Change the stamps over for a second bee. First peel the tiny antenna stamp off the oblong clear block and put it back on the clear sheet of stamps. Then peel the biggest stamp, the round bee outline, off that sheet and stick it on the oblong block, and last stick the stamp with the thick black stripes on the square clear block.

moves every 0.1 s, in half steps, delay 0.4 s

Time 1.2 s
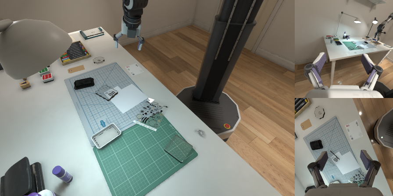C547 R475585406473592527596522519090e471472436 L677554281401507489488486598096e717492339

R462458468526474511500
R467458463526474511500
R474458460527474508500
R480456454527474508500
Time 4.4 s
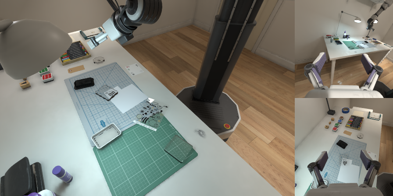C547 R461563373433558547558500582090e506463388 L678561281401507489488486598096e717497339

R499542503e503548496 L502540504e496550497
R500540504e503546496 L500538504e496550497
R499540503e503546496 L499540503e495550498
R499540503e503546496 L499538503e495548498
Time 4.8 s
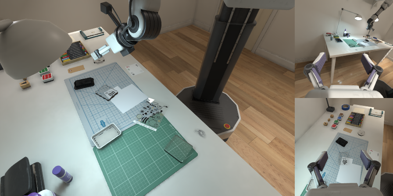C547 R462574373433557547558500582090e506473387 L678571281401507489488486598096e717507339

R499540503e503546496 L499540503e496550497
R499542503e503548496 L499540503e496550497
R501544502e503550494 L499544503e495554498
R501542502e504548495 L501540502e496550497
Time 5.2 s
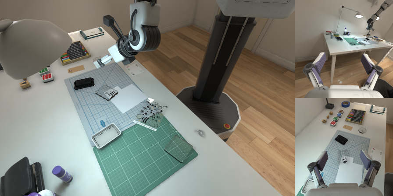C547 R462581373433558547558500582090e506481387 L678578281401507489488486598096e717516339

R501542502e503548496 L501542502e496552497
R499542503e503548496 L499540503e496550497
R499542503e503548496 L499542503e495550498
R499544503e502550495 L499542503e495552498
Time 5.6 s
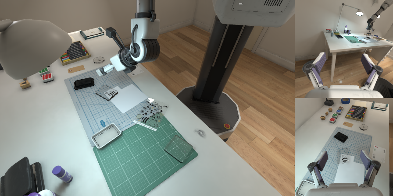C547 R462590373433557547558500582090e506490387 L678587281401507489488486598096e717525339

R499544503e502550495 L499544503e495552498
R499544503e502550495 L499542503e496552497
R501540502e503546496 L499538503e496548497
R501542502e503548496 L499540503e497550499
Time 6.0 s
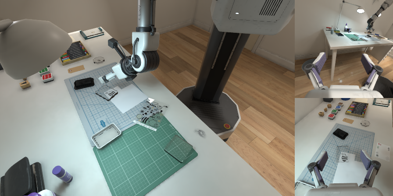C547 R462599373433558547558500582090e506499387 L678596281401507489488486598096e717534339

R499538503e502546499 L501538502e497546499
R499530503e501540502 L501530502e500540500
R499518503e503526501 L499516503
L500506504
